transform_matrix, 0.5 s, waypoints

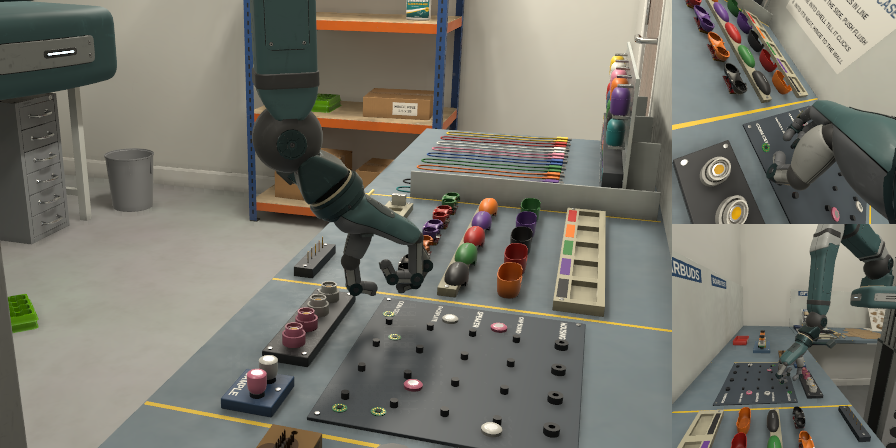R 383 367 833, 2 3 -100, 69 73 3, 12, tips 18 28 107, 18 66 108, 7 44 74. Camera 861 -394 1227, -56 77 -32, 81 59 1
matrix: -0.726 0.687 0.021 0.383 0.688 0.726 0.026 0.367 0.003 0.033 -0.999 0.833; gripper: 0.012; thumb: 0.018 0.028 0.107; index: 0.018 0.066 0.108; middle: 0.007 0.044 0.074

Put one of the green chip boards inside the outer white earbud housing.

matrix: -0.738 0.674 0.023 0.382 0.675 0.738 0.027 0.378 0.001 0.035 -0.999 0.798; gripper: 0.011; index: 0.018 0.065 0.108; middle: 0.007 0.043 0.073
